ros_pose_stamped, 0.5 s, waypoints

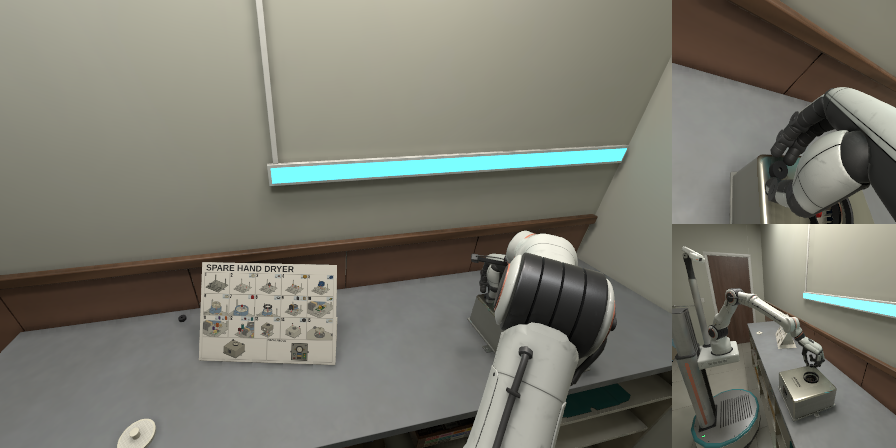R 598 -525 143, 0 -2 -100, 84 -54 2, 28, tips 21 42 177, 34 91 178, 9 91 178, -14 57 93, -30 56 84. Base. Camera 30 132 776, 86 -21 -47, -24 -97 0
pose: {position: {x: 0.5979, y: -0.5250, z: 0.1433}, orientation: {x: 0.878, y: 0.478, z: -0.003, w: 0.010}}
gripper: {position: 0.0278}
thumb: {thumb_x: 0.0208, thumb_y: 0.0419, thumb_z: 0.1765}
index: {index_x: 0.0336, index_y: 0.0908, index_z: 0.1780}
middle: {middle_x: 0.0091, middle_y: 0.0910, middle_z: 0.1783}
ring: {ring_x: -0.0140, ring_y: 0.0567, ring_z: 0.0933}
little: {little_x: -0.0303, little_y: 0.0557, little_z: 0.0842}
base: {forward: 0.0000, left: 0.0000, turn_left: 0.000}

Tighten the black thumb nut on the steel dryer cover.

pose: {position: {x: 0.5987, y: -0.5253, z: 0.1437}, orientation: {x: 0.778, y: 0.628, z: 0.006, w: 0.012}}
gripper: {position: 0.0275}
thumb: {thumb_x: 0.0209, thumb_y: 0.0420, thumb_z: 0.1765}
index: {index_x: 0.0332, index_y: 0.0915, index_z: 0.1781}
middle: {middle_x: 0.0086, middle_y: 0.0912, middle_z: 0.1784}
ring: {ring_x: -0.0141, ring_y: 0.0568, ring_z: 0.0929}
little: {little_x: -0.0303, little_y: 0.0557, little_z: 0.0837}
base: {forward: 0.0001, left: -0.0001, turn_left: 0.000}
